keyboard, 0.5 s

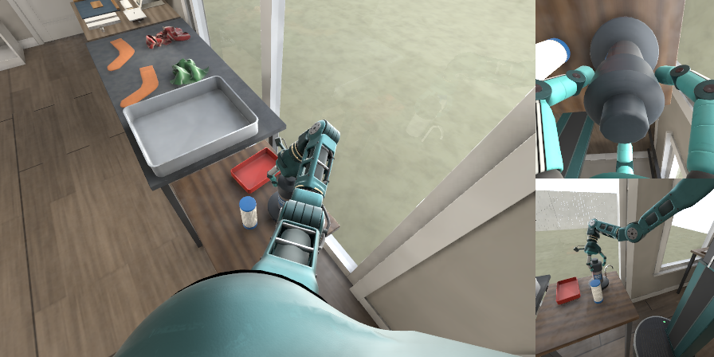R 75 710 475, 0 100 0, 100 0 -6, 78, tips 0 -47 152, 40 23 152, -42 24 152. Base. Head -14 55. Camera 875, 0 82 57, 100 0 0

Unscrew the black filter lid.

> r1 e20 z9 thumb 0 -6 0 index 4 3 0 middle -4 3 0
